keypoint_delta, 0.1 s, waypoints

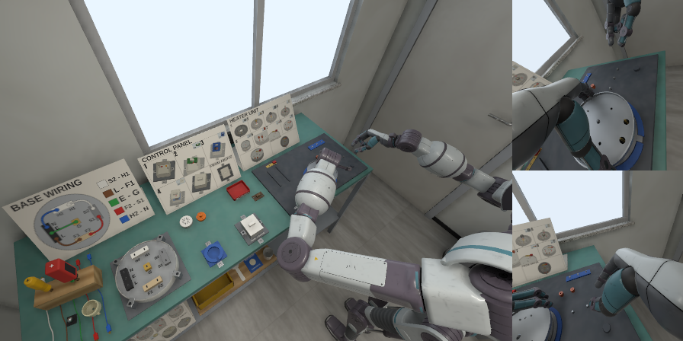R 571 899 906, -65 76 -3, -5 0 100, 13, tips 22 35 153, 23 81 155, 9 55 93. L 382 971 787, 1 100 1, -21 1 -98, 119, tips 22 31 142, 30 -144 146, 6 -142 147. Base. Camera 1034, 3 78 63, 100 -3 0

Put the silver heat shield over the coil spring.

R500500500t500500500i500500500m500500500 L500503500498499504501500494t498498501i499511504m500506502 B500500500
